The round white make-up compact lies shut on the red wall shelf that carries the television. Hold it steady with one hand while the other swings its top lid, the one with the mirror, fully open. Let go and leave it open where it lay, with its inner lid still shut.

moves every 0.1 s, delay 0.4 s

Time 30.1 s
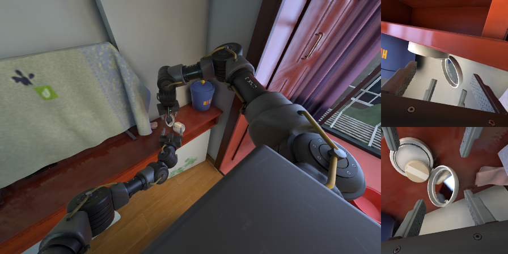C547 R468632393487593535406500465065e534545367 L475643378499517598400500499090e431609268

R512503497491486494500 L500500473e490503494
R512507498491486494500 L500500485
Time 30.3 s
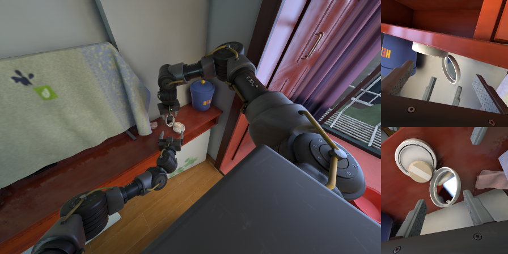C547 R470631392487594531409501459062e534544367 L475644370499518598400500499100e427610266

R511510499491487494500
R512514500492487494500
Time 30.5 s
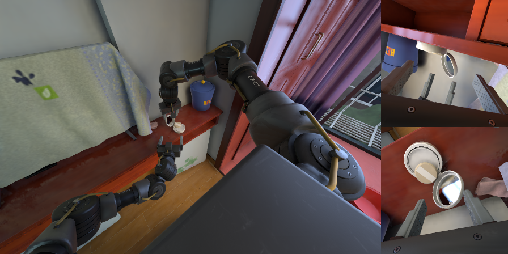C547 R472631391489596524413502450062e536543368 L475644362499518598400500499100e422612264

R512517501492487494500
R510517502493488495500
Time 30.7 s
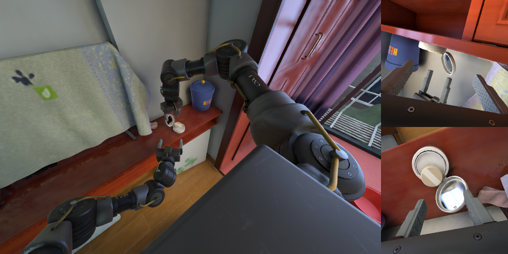C547 R474632391491598517419502441062e536542368 L475644357499518598400500499100e420612262

R507513502495491496500
R504507501497495498500
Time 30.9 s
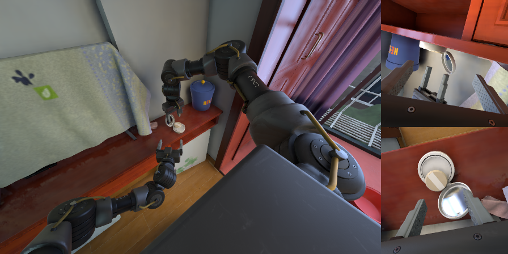C547 R477634391494599510425502434062e536543368 L475643356499518598400500499100e419612262

hold
R500500500
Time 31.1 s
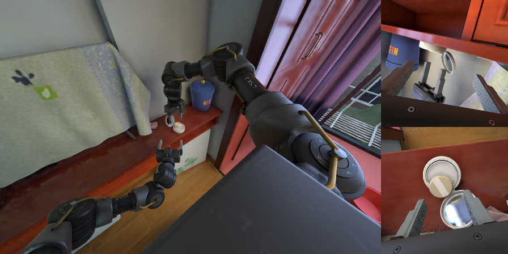C547 R479638391497600504432501427062e534545367 L475643356499518598400500499100e419612262

R500500500
hold
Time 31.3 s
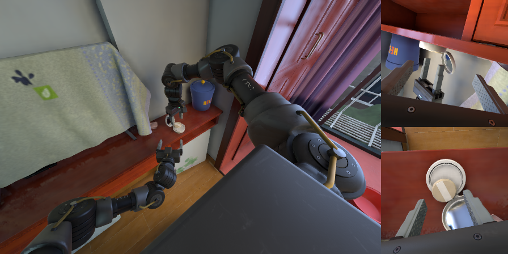C547 R480640391499600501435500424062e532546367 L475643356499518598400500499100e420612261

R500504500500500500495
R500510499500500499500
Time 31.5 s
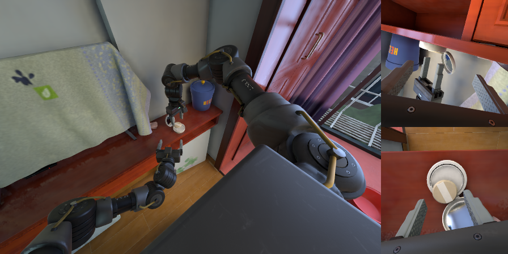C547 R481640391500600500437499423062e532547367 L475643356499518598400500499100e420612262

R500515499
R499516500
R500514500
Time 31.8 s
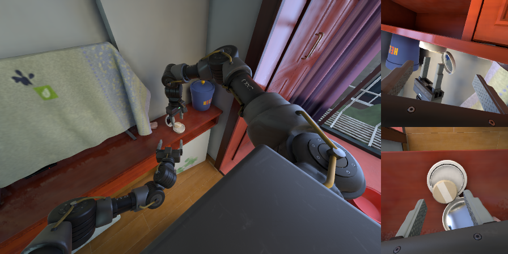C547 R481640391500600500437500423062e532547367 L475643356499518598400500499100e419612262

R500509500
R500505500
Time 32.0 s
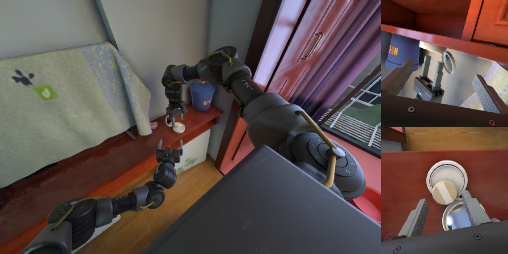C547 R481642391500600500437500423057e531548367 L475643356499518598400500499100e419612262

hold
hold
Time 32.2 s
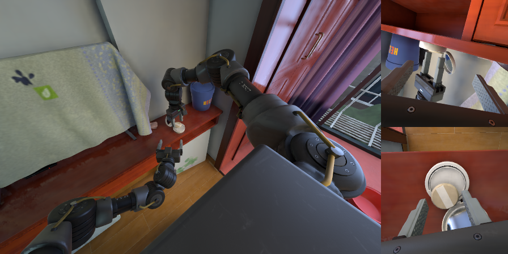C547 R481646391501600500437500423057e530550367 L475643356499518598400500499100e420612262

R500500499501500500489
hold
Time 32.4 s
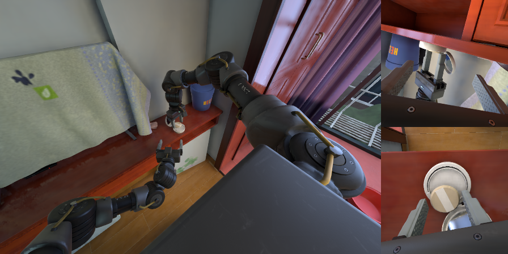C547 R481648391500600500437500423057e530552367 L475643356499518598400500499100e420612262

hold
hold
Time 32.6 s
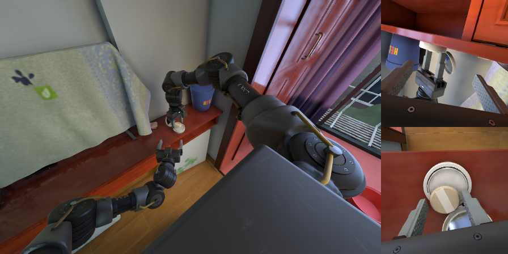C547 R481648391500600500437500423057e530552367 L475643356499518598400500499100e419612262

hold
hold
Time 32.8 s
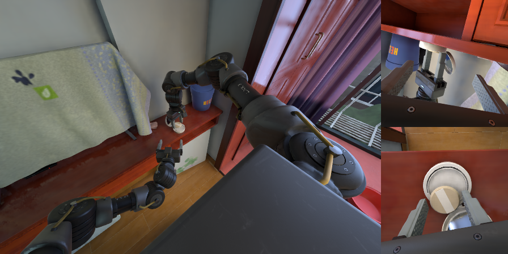C547 R481648391500600500437500423057e530552367 L475643356499518598400500499100e420612262

hold
hold
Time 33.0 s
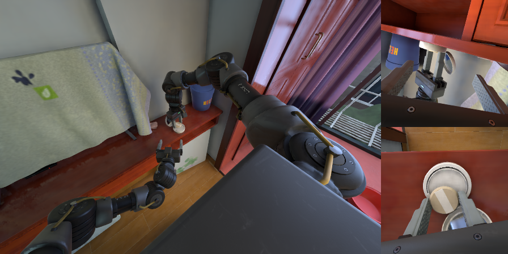C547 R481648391500600501437501423046e530552367 L475643356499518598400500499100e419612262

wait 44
R500500500500500500497
hold
hold
R500500500500500500497
hold
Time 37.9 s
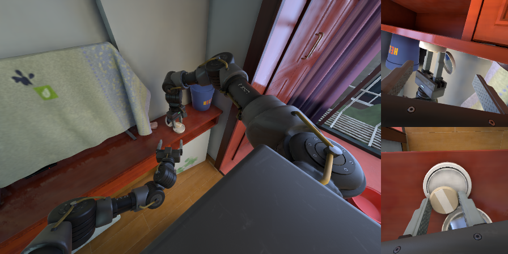C547 R481648391500600501437501423046e530552367 L475643356499518598400500499100e420612262

hold
R500499499
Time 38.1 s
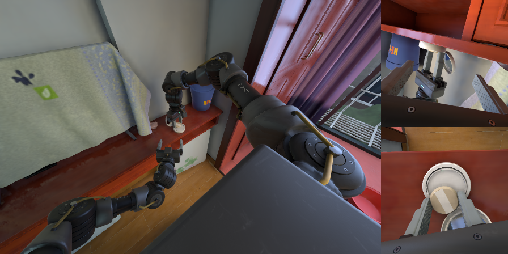C547 R481648391500600500437501423043e530552367 L475643356499518598400500499100e420612262

R500498499
R502497496500498500500e503493501
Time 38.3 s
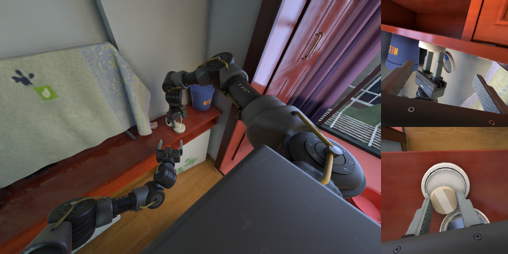C547 R481648391500600500437500423041e530552367 L475643356499518598400500499100e420612262

R504498492499495500500
R505499489499491500500
R505500490500487500500
R504500493500488500500
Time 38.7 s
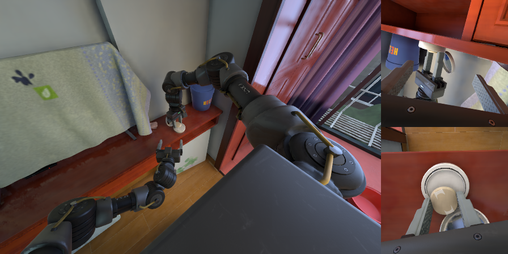C547 R481648391500600500437501423041e530552367 L475643356499518598400500499100e420612262

R502500496
hold
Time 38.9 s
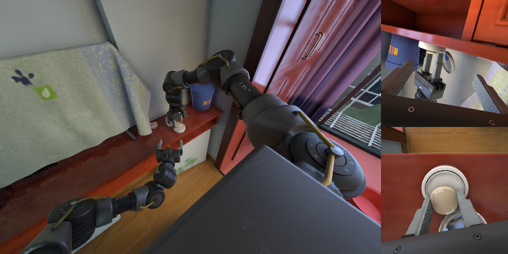C547 R482648390500600500439500421041e531550367 L475643356499518598400500499100e420612262

hold
R501499500500491500500
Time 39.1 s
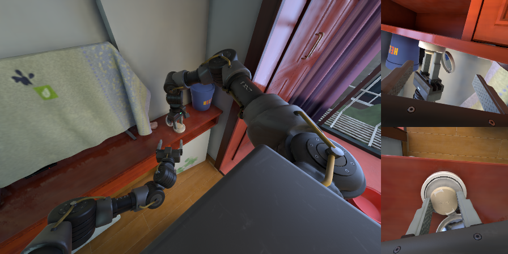C547 R482648387500600500446500416041e533550367 L475643356499518598400500499100e419612262

R501499500500481500500
R501500501500471500500
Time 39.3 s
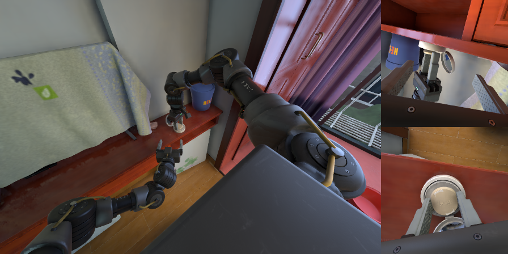C547 R483648387500600500451500413041e533549368 L475643356499518598400500499100e419612262

R500500501500464500500
R500500501500461500500
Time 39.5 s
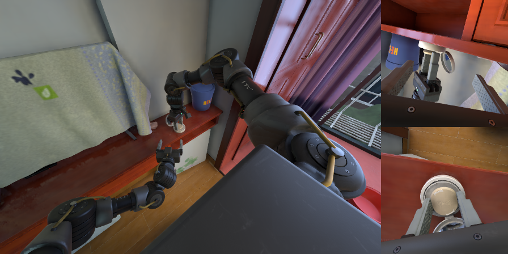C547 R483648386500600500451500413041e533549368 L475643356499518598400500499100e420612262

R501499500500461500500
R501500500500461500500
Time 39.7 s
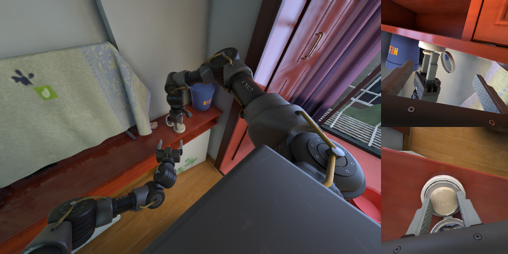C547 R483647387500600500462500408041e534549368 L475643356499518598400500499100e419612262

R500500500500462500500e503501501
R500500500500463500500
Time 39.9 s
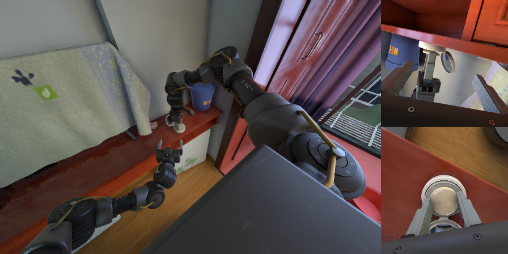C547 R483648387500600500486500401041e533548367 L475643356499518598400500499100e419612262

R501500500500465500500
R500500500500472500500e500501500
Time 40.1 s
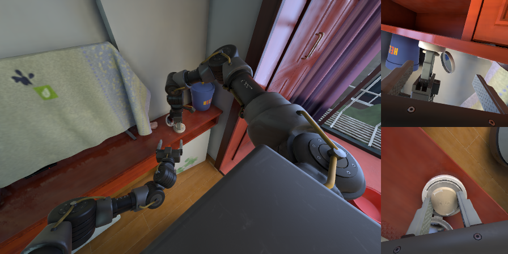C547 R483648387500600500507500400041e533546367 L475643356499518598400500499100e420612262

R500501500500479500511e503506501
R500501500500489500500
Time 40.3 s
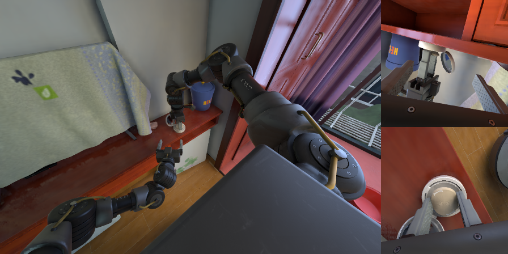C547 R484648387500600500534500406041e532546367 L475643356499518598400500499100e419612262

R500501500500496500500
hold
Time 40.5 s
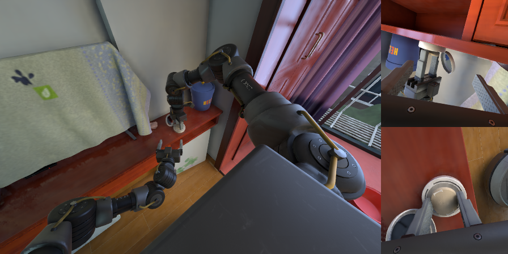C547 R484648387500600500562500421041e532546367 L475643356499518598400500499100e419612262

hold
hold
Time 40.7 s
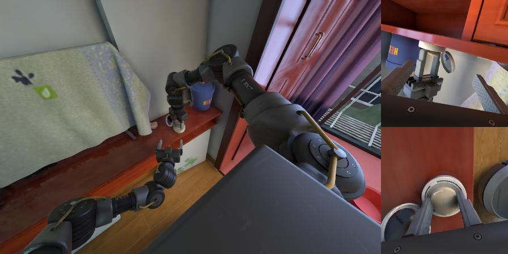C547 R484648387500600500574500432045e533547367 L475643356499518598400500499100e419612262

R500496499500507500500
R500493499500515500500
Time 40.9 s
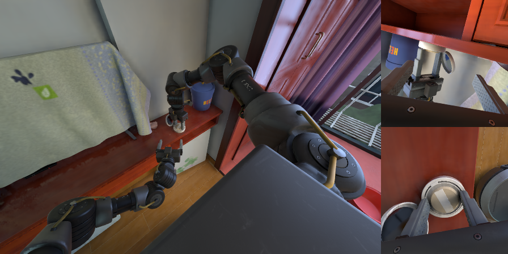C547 R484648387500600500576500435052e533547367 L475643356499518598400500499100e419612262

R500493500500526500500
R500494500500534500500
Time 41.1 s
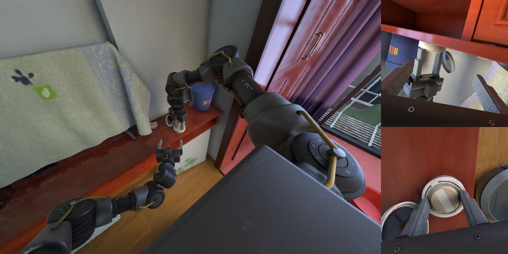C547 R484648387500600500576500435052e533547367 L475643356499518598400500499100e419612262

R500497500500537500500
R500499500500538500518
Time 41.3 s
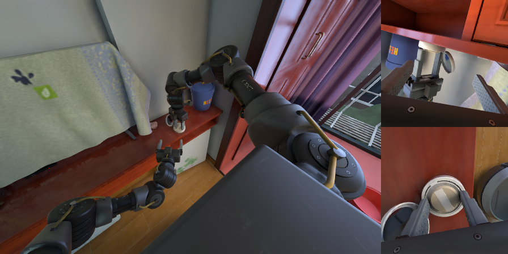C547 R484647387500600500572500430052e533547367 L475643356499518598400500499100e419612262

R500500500500538500500
R499500500500538500540
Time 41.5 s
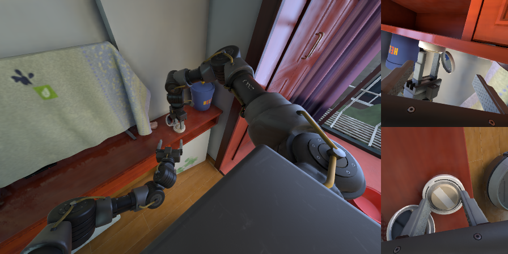C547 R484646387500600500556500417052e534547368 L475643356499518598400500499100e419612262

R499500500500537500500e500504500
R500500499500534500500
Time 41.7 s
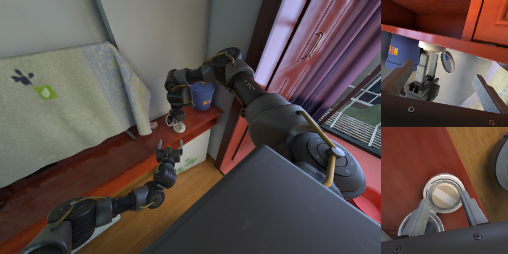C547 R484645387500600500532500405052e535549368 L475643356499518598400500499100e419612262

R499499500500527500500
R500500500500519500500
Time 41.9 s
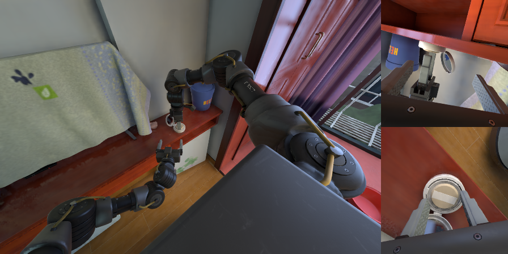C547 R484645387500600500505500400059e536550368 L475643356499518598400500499100e419612262

R500500500500510500500
hold
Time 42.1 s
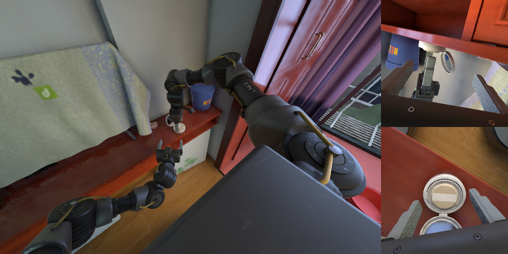C547 R483645387500600500479500402087e536552368 L475644356499518598400500499100e419613262

hold
R500507500
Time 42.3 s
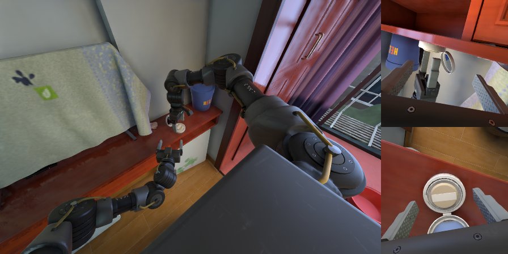C547 R483645387500600500462500408092e536553368 L475644356499518598400500499100e420612262

R499514500
R499517500
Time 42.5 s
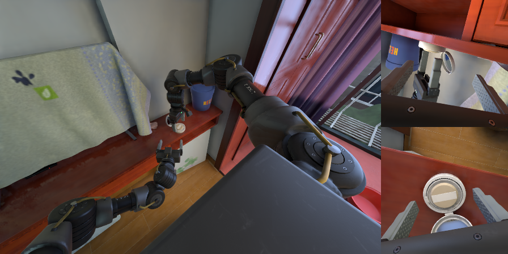C547 R483646387500600500457500410092e536554368 L475644356499518598400500499100e420612261

R500514500500499500496
R500510500
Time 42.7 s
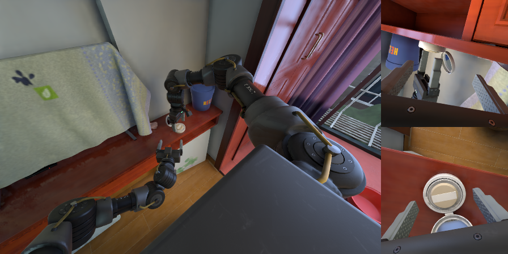C547 R483646387500600500457500410092e536554368 L475644356499518598400500499100e420612262

R500506500
hold
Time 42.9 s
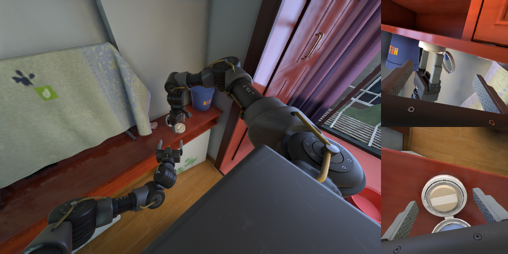C547 R483648387500600500457500410092e536555368 L475644356499518598400500499100e420612262

hold
R500500500500500500480
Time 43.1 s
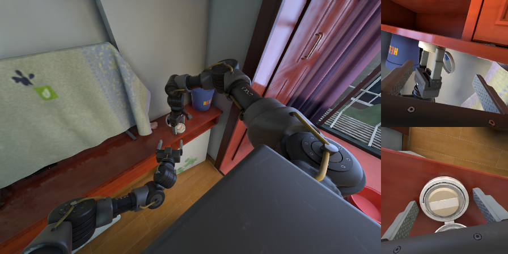C547 R483652387500600500457500410088e535557368 L475644356499518598400500499100e420612261

hold
hold
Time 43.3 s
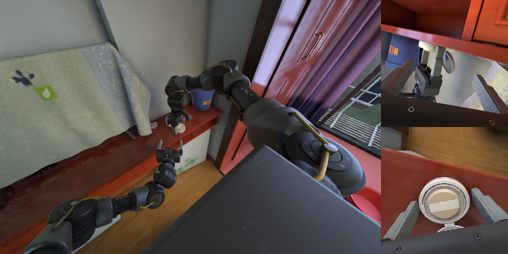C547 R483653387500600500457500410088e535558368 L475644356499518598400500499100e420612262

hold
hold
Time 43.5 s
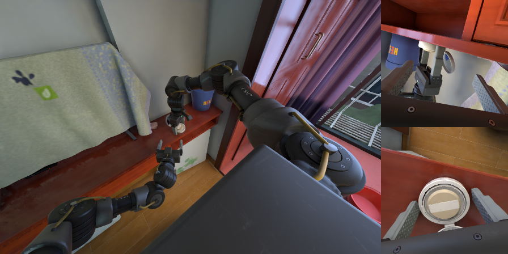C547 R483653387500600500457500410081e535558368 L475644356499518598400500499100e420612261

hold
R499497501500502500500
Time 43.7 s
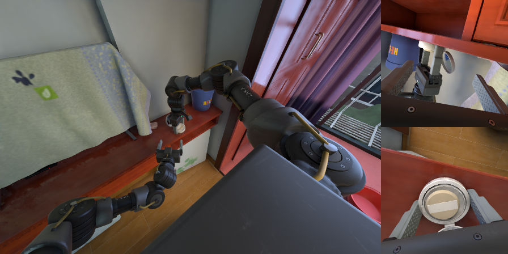C547 R483653387500600500457500410075e535558368 L475644356499518598400500499100e420612262

R498495504501505500500
R497494508501508500500
R496495512500511500500
R494497516500514500500
R493499518500516500500
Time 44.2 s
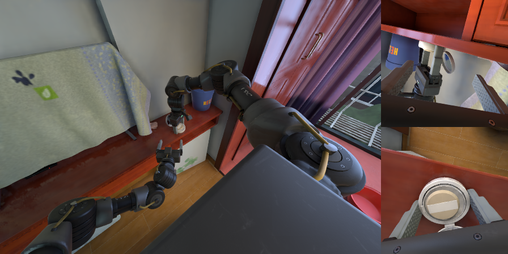C547 R483653387500600500457500410075e535558368 L475644356499518598400500499100e420612262

R493499519500517500500
R493499520500518500500
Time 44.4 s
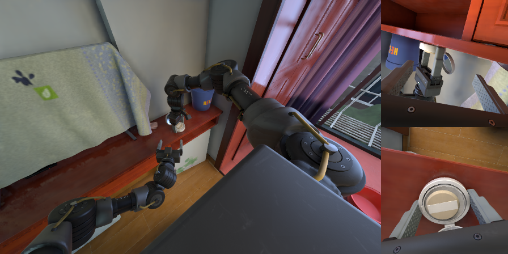C547 R483652388500600500453500412075e534558368 L475644356499518598400500499100e420612261

R493499520501517500500
R493500519501517500500
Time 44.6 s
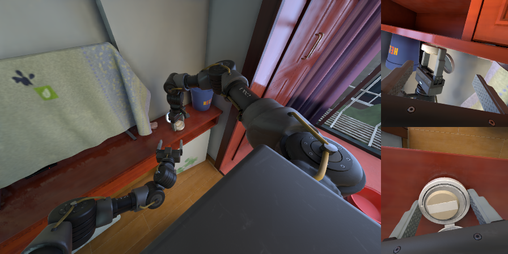C547 R482651391500600500446500416075e531558367 L475644356499518598400500499100e420612262

R494501518501516500500
R495503515501513500500
